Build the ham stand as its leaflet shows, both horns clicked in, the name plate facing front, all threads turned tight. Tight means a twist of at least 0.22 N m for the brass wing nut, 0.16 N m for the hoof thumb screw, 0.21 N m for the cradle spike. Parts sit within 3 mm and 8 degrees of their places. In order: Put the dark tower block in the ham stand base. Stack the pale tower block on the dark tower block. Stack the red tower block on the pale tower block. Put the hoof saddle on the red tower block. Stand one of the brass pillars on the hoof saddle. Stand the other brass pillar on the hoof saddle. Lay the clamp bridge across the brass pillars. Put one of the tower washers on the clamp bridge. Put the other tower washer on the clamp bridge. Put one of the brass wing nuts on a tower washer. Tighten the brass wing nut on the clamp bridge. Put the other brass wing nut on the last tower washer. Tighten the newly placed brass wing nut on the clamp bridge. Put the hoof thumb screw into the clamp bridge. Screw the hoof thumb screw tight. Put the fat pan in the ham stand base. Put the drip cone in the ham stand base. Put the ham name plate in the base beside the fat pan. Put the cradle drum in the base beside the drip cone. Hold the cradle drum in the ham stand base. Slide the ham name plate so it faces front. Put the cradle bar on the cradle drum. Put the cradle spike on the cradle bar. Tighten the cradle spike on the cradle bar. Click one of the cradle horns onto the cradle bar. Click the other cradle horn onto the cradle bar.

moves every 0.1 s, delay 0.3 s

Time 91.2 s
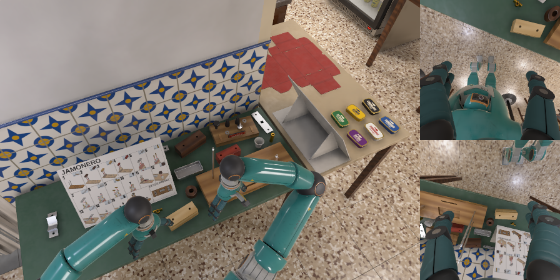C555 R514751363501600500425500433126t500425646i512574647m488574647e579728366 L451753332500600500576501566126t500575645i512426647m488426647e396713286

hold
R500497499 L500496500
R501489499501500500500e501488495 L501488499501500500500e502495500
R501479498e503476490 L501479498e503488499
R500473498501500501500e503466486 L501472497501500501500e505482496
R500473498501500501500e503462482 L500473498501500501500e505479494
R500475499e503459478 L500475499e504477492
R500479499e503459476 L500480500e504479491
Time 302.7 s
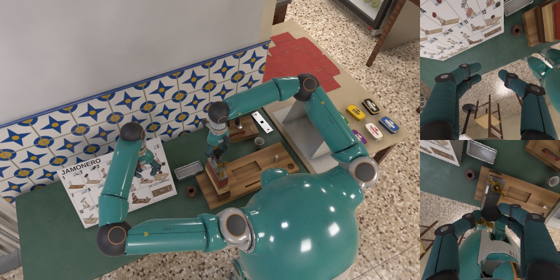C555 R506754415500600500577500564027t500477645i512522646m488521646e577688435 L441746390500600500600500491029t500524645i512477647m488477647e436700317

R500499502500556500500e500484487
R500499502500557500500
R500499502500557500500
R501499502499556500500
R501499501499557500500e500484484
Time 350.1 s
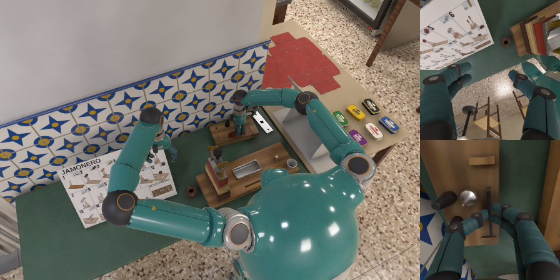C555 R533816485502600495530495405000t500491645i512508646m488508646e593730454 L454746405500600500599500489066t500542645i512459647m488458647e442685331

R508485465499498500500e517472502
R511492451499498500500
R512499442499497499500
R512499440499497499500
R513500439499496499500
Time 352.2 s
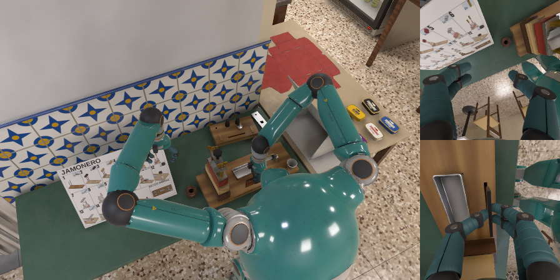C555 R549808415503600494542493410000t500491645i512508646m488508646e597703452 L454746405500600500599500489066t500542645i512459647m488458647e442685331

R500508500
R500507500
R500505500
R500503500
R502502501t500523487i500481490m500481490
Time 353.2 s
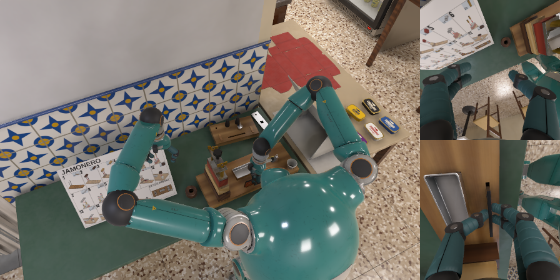C555 R548814416498600492542493409000t500491645i512508646m488508646e598708454 L454746405500600500599500489066t500542645i512459647m488458647e442685331

R498503499
hold
hold
hold
hold
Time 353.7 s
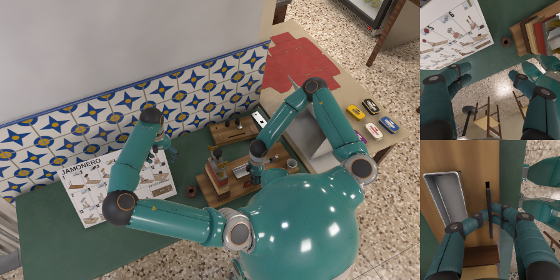C555 R548815416503600494541494409000t500491645i512508646m488508646e594709452 L454746405500600500599500489066t500542645i512459647m488458647e442685331

hold
R500502501
R499502502m500482492
R500502501
R500501499
R501502498
hold
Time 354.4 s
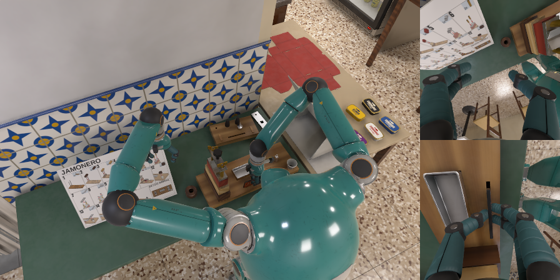C555 R548815416503600494542493409000t500491645i512508646m488508646e594709452 L454746405500600500599500489066t500542645i512459647m488458647e442685331

hold
R500501501
hold
R501502501
R500502500
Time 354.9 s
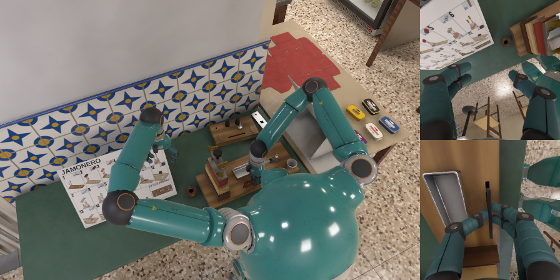C555 R548815416502600494542494409000t500491645i512508646m488508646e594709452 L454746405500600500599500489066t500542645i512459647m488458647e442685331

R499502499
hold
R500501500
hold
hold
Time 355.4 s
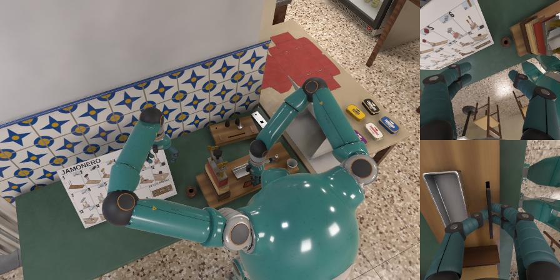C555 R548815416502600494541494409000t500491645i512508646m488508646e594709452 L454746405500600500599500489066t500542645i512459647m488458647e442685331

hold
R500506500
R500509500t500518491i500485492m500486494
Rt500506498i500495498m500495499
Rt500499500i500501500m500501500
Rt500498500i500502501m500502500
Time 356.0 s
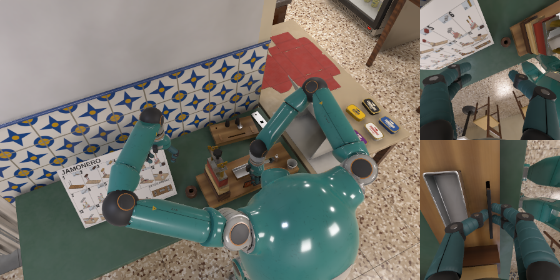C555 R548815416503600494541494409000t500491645i512508646m488508646e594709453 L454746405500600500599500489066t500542645i512459647m488458647e442685331

Rt500497499i500503500m500503499
Rt500496500i500504500m500504500
Rt500492500i500508500m500507500
hold
Ri500505500
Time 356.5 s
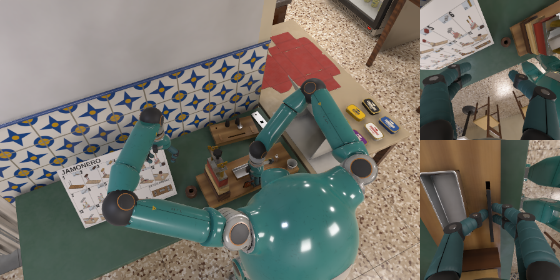C555 R547817416503600494541493409005t500489645i512510647m488511646e593710453 L454746405500600500599500489066t500542645i512459647m488458647e442685331

hold
hold
R500499500
R500498500
hold
hold
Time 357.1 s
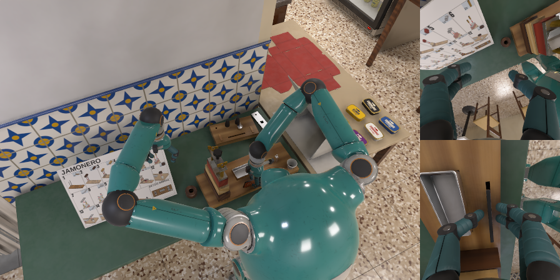C555 R547817416503600494541494409020t500481645i512518647m488517646e593710453 L454746405500600500599500489066t500542645i512459647m488458647e442685331

hold
R500488500 L504510501500494500500t500501500i500499500
R501476501500501500500 L508521502500487500500
R508465506500503500500e519471497 L512531502500479500500
R517459513500505500500 L514536502501472500500i500499500
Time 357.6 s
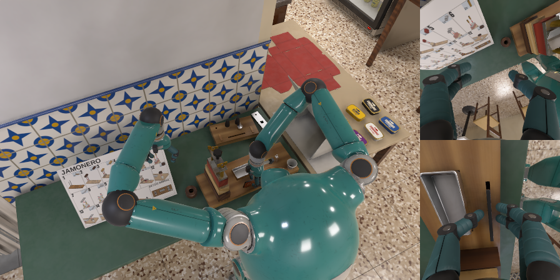C555 R547815416503600494541493409020t500481645i512518647m488517646e594709452 L455748405500600500600500493066t500542645i512459647m488458647e442686331

R527459523500508500500 L515537502501468500500e496508511
R535465530500511500500 L514536502500466500500e497507514
R540470534500513500500 L514535503500466500500
R541472534501515500500 L514534502501465500500
R541473534501516499500 L513534502501465500500e498510517
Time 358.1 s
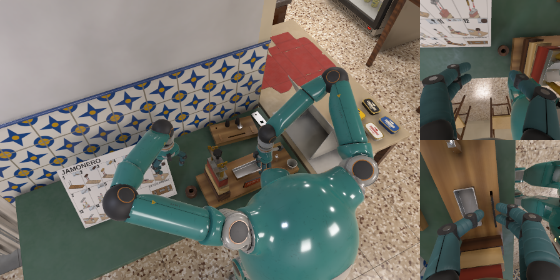C555 R558795425502600495530494405020t500481645i512518647m488518646e615694451 L462766406500600500590500543067t500543645i512458647m488458647e441688337

R540474533501516499500 L512533502500465500500
R540474532501516500500 L513534502500465500500
R541475529501516500500 L513534502501465500500
R543474525501517500500 L514536502501465500500e499515522
R543475520501517499500e543502473 L514538502500466500500
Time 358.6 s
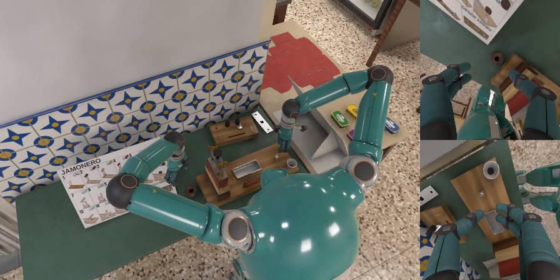C555 R577782442500600496505496400020t500481645i512518647m488518646e642690446 L468783407500600500553500585067t500543645i512458647m488458647e440691345

R545475515500516499500e541506470 L513541502500468500500
R548474513501516499500e541510468 L511539503501472500500
R551475510501516499500 L508534501501482500500
R552473508501516499500 L505525500501491500500
R552474507500515499500 L502513499
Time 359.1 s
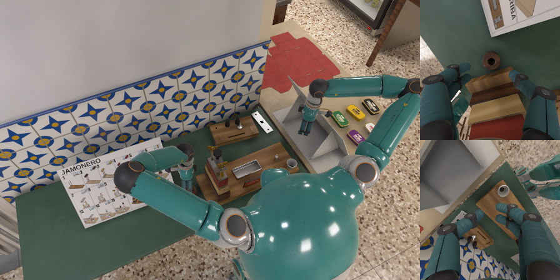C555 R601768454499600497474497403020t500481645i512518647m488518646e668692431 L475803408500600500494500600067t500543645i512458647m488458647e441698359

R551474508500514499500 L500504500
R549475508501512499500
R544478507501510499500
R534483506500507499500e508512490
R523488504500505499500
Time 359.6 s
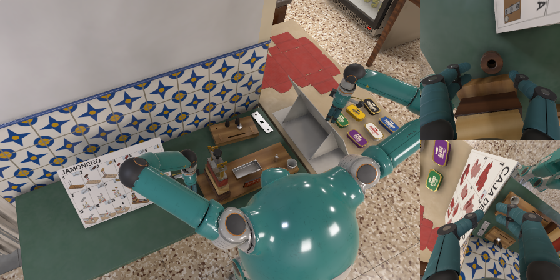C555 R629753459499600499448499415020t500481645i512518647m488518646e687702414 L477812409500600500481500598067t500543645i512458647m488458647e442703366

R512493502
R504497501
hold
hold
L499508502
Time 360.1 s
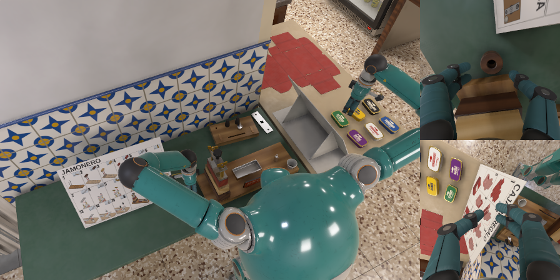C555 R642746461499600500440500420020t500481645i512518647m488518646e692708407 L477812409500600500481500598067t500543645i512458647m488458647e442703366

L499517503
L499524502
L499526502
L499523501e497522505
L499517501500500500500e496519501
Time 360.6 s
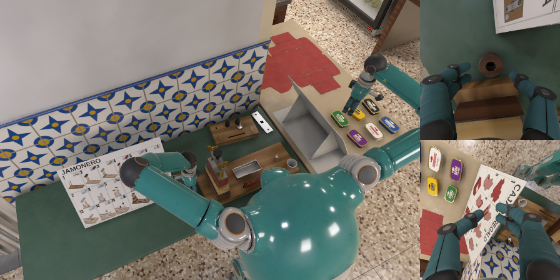C555 R642746461500600500440500420020t500481645i512518647m488518646e692708408 L477817409500600500482500598067t500543645i512458647m488458647e442706367

L500509500
hold
hold
Lt500496500i500504500m500504500
Lt500488500i500512500m500512500
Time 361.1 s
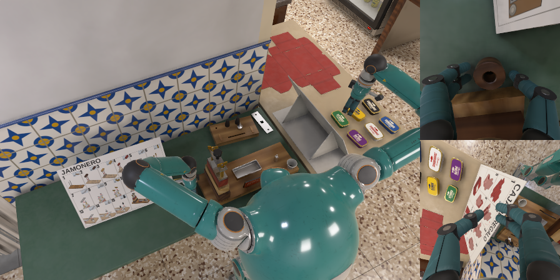C555 R642746461500600500440500420020t500481645i512518647m488518646e692708408 L477826410500600500482500598067t500543645i512458647m488458647e441714370

L499500500t500488500i500512500m500512500
Lt500496500i500503500m500503500
Lt500493499i500505499m500505499
Lt500484496i500512498m500512498
Lt500474492i500520495m500520495
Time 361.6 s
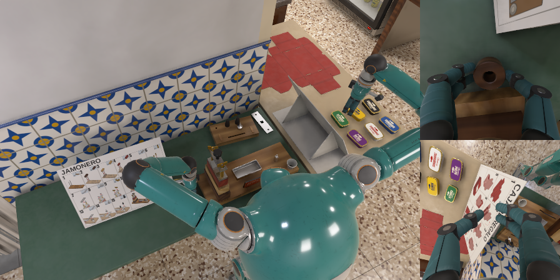C555 R642746461500600500440500420020t500481645i512518647m488518646e691708408 L477826410500600500482500598049t500534646i512468647m488467647e441714370

Lt500475492i500520495m500520495
Lt500474491i500521494m500522494
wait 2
R508500500500502500500 L500488500
R516500500500505500500 L500473500
R523500499500508500500 L501457501
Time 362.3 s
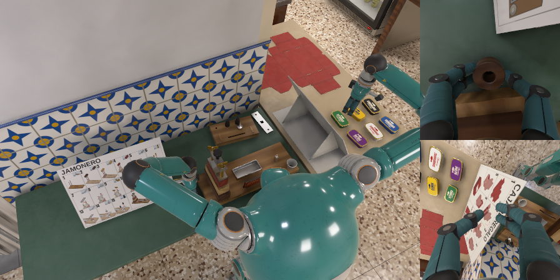C555 R642746461500600500440500420020t500481645i512518647m488518646e691708408 L477826410500600500481500598045t500531645i512469646m488469646e441714370

R527501499500510500500 L501447502
R527501500500511500500 L502443510e503469484
R525500500500510499500 L503445520e508472495
R521500500500508499500 L507460538
R517501500500505500500 L510478552
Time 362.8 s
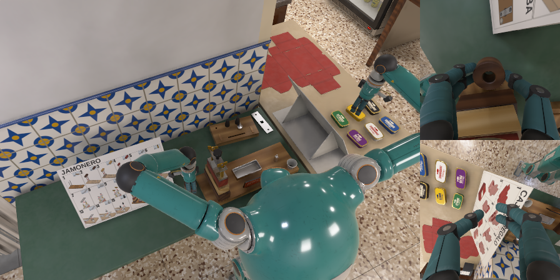C555 R654746461500600500428500430020t500481645i512518647m488518646e695712402 L477803412500600501482499598045t500531645i512469646m488469646e441702362

R510500501500502500500 L511491561
L511499563
L512502562500500500500
L516502561
L529503551
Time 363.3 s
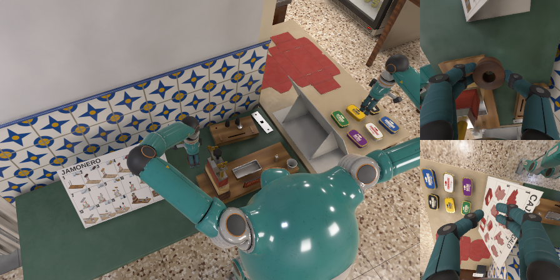C555 R661746461500600500423500436020t500481645i512518647m488518646e696715400 L481791435500600500482500598045t500531645i512469646m488469646e448699373

L543504539e542512536
L554504518e537503525
L561502500e531496517
L563504488e527494513
L562503486500501500500e528493512
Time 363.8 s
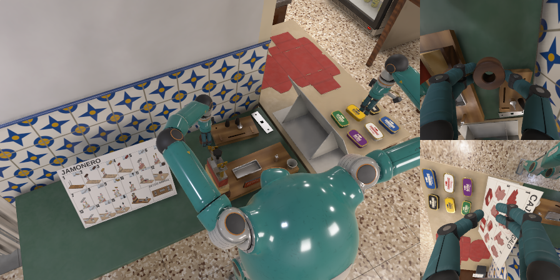C555 R661746461500600500423500436020t500481645i512518647m488518646e696714400 L497793462500600499482501598045t500531645i512469646m488469646e466708396

L562503485e531495512
L563503485e534496512
L563502485e538497511
R500500500 L562503485e540500510
L563502485500500499500e543501508
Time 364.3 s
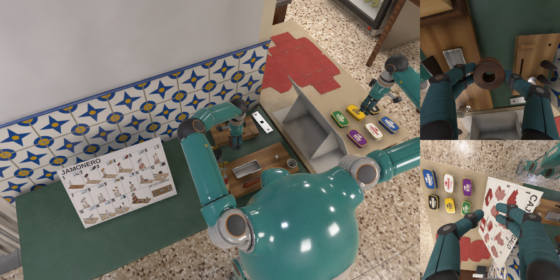C555 R661746461500600500423500436020t500481645i512518647m488518646e696714400 L534795455499600499483500598045t500531645i512469646m488469646e487705405

L562504485
L559504486
L553505487
L540508490
L526510494
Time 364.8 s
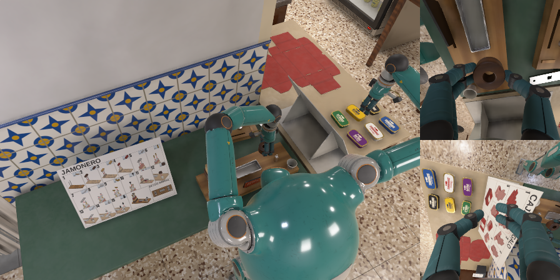C555 R661746461500600500423500436020t500481645i512518647m488518646e696714400 L564796447500600499482501598045t500531645i512469646m488469646e506706409

L511506497
L503502499
hold
L500500500
hold
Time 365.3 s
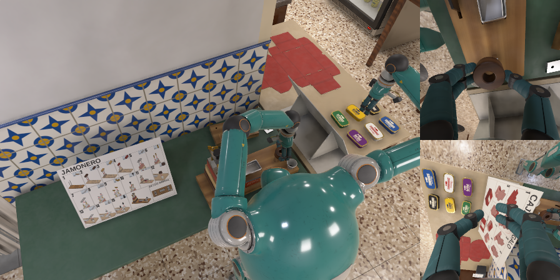C555 R661746461500600500423500436020t500481645i512518647m488518646e696714400 L579800443500600499482501598045t500531645i512469646m488469646e520710410

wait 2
L496502503500501500500
L493505506500502501500
L492506506
L494505505500501500500
L496505503500501500500
L498507501
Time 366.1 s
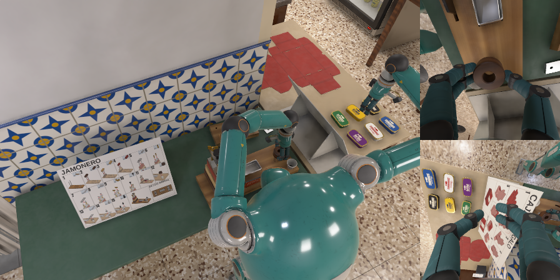C555 R661746461500600500423500436020t500481645i512518647m488518646e696714400 L577801445499600499484501599045t500531645i512469646m488469646e520711410

L500508500
L501509500
L501509500
L500510500
L500510500
